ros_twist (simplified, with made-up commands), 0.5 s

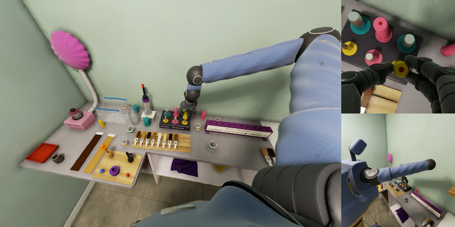R 671 -334 174, 39 -10 -92, -16 -99 4, 17, tips 0 -19 176, 15 20 178, -15 21 178. Head -19 44. Camera 133 -35 755, 68 -23 -70, -33 -95 0

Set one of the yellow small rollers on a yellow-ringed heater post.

twist: {linear: {x: -0.001, y: -0.002, z: -0.051}, angular: {x: -0.01, y: 0.04, z: 0.00}}
gripper: {position: 0.003}
thumb: {thumb_x: 0.000, thumb_y: 0.000, thumb_z: 0.000}
index: {index_x: 0.000, index_y: 0.000, index_z: 0.000}
middle: {middle_x: 0.000, middle_y: 0.000, middle_z: 0.000}
head: {pan: 0.00, tilt: 0.00}
